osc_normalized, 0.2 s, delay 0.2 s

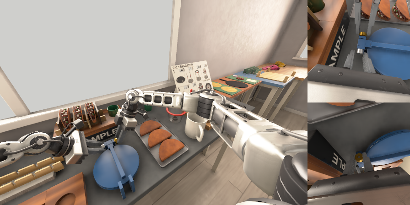R 508 -108 46, -3 47 -88, -100 -3 1, 24. L 508 -25 38, 14 -70 -70, -98 -3 -17, 26. Base. Head -32 30. Camera 115 -48 443, 73 -46 -50, -54 -84 0

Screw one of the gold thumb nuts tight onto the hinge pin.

[-0.007, 0.000, 0.004, 0.003, -0.171, 0.007, 0.74, 0.000, -0.008, 0.002, 0.005, 0.044, 0.002, 0.73, 0.000, 0.000, 0.000, 0.000, 0.000]
